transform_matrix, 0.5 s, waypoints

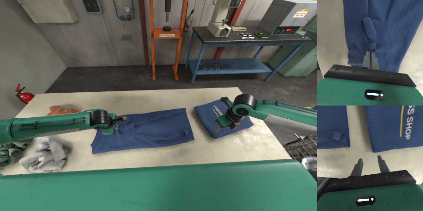R 380 -364 953, 0 0 -100, 29 -96 0, 45. L 445 246 891, 29 0 -96, -96 0 -29, 4. Base. Head -3 52. Camera 129 -4 1498, 62 -3 -78, -5 -100 0
right matrix: 0.958 0.286 0.003 0.380 0.286 -0.958 -0.001 -0.364 0.002 0.002 -1.000 0.953; gripper: 0.045
left matrix: -0.004 -0.958 0.287 0.445 -1.000 0.004 -0.003 0.246 0.002 -0.287 -0.958 0.891; gripper: 0.004
base: 0.000 0.000 0.000
head: -0.050 0.900

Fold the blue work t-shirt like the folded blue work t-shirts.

right matrix: 0.958 0.286 0.002 0.380 0.286 -0.958 -0.002 -0.364 0.002 0.003 -1.000 0.953
left matrix: -0.004 -0.928 0.374 0.408 -1.000 0.002 -0.007 0.255 0.006 -0.374 -0.928 0.863
head: -0.052 0.899
